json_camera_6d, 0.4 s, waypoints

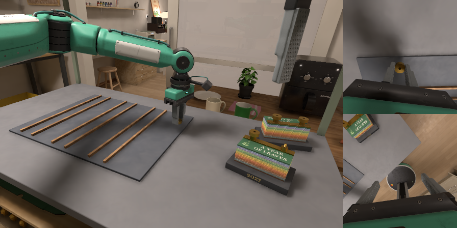R 156 -24 187, -4 90 43, 51 39 -77, 110. L 25 20 739, -4 90 43, -59 33 -73, 25. Base. Camera 387, 4 -90 -43
{"right": {"position": [0.156, -0.024, 0.187], "rotation": [0.857, -0.191, 0.479, 0.515, 0.385, -0.766], "gripper": 0.110}, "left": {"position": [0.025, 0.020, 0.739], "rotation": [0.803, 0.285, -0.524, -0.595, 0.327, -0.734], "gripper": 0.025}, "base": [0.000, 0.000, 0.000]}

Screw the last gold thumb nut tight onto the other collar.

{"right": {"position": [0.156, -0.024, 0.187], "rotation": [0.857, -0.192, 0.479, 0.515, 0.386, -0.766], "gripper": 0.110}, "left": {"position": [0.055, -0.001, 0.703], "rotation": [0.972, 0.133, -0.192, -0.231, 0.410, -0.883], "gripper": 0.015}, "base": [0.000, 0.000, 0.000]}
